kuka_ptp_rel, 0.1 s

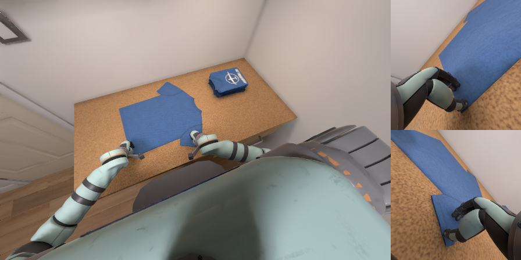R joints 1 31 -49 121 14 -88 82, 304 -128 814, 0 0 -100, 100 4 0, 31, tips 13 17 104, 17 61 105, 4 61 105. L joints 10 37 -44 113 23 -82 83, 375 179 813, 1 0 -100, -100 -4 -1, 31, tips 12 -17 105, 18 -61 105, 3 -60 105. Torso joints 340. Base. Camera 70 -25 1450, 41 -19 -89, -38 -92 2

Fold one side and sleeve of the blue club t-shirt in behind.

R: PTP_REL {A1 0.01, A2 -0.01, A3 -0.02, A4 -0.07, A5 -0.04, A6 0.08, A7 0.00}
R: GRIP(29.0)
R: SET_thumb({thumb_x 0.0, thumb_y 2.8, thumb_z -0.3})
R: SET_index({index_x 0.0, index_y -1.6, index_z 0.0})
R: SET_middle({middle_x 0.0, middle_y -1.0, middle_z 0.5})
L: PTP_REL {A1 0.00, A2 0.01, A3 0.04, A4 0.10, A5 0.07, A6 -0.11, A7 0.00}
L: GRIP(31.1)
L: SET_thumb({thumb_x 0.8, thumb_y -1.3, thumb_z -0.3})
